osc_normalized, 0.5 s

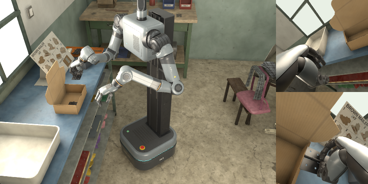R 486 -202 967, 0 0 -100, 64 -77 0, 0, tips 17 35 108, 24 53 110, 6 44 64, -14 42 56. L 490 228 1016, 20 -5 -98, -94 25 -21, 29, tips 16 -24 124, 26 -69 124, 6 -70 124, -15 -70 121. Base. Camera 951 1326 1981, -43 -67 -61, -83 56 -2

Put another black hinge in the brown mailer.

[0.530, 0.502, -0.038, 0.000, 0.000, 0.000, 1.00, 0.000, 0.000, 0.000, 0.000, 0.000, 0.000, 0.000, 0.000, 0.000, 0.000, 0.000, 0.000, 0.000, 0.000, 0.000, 0.000, 0.000, 0.000, 0.38, 0.000, 0.000, 0.000, 0.000, 0.000, 0.000, 0.000, 0.000, 0.000, 0.000, 0.000, 0.000, 0.000, 0.000, 0.000]
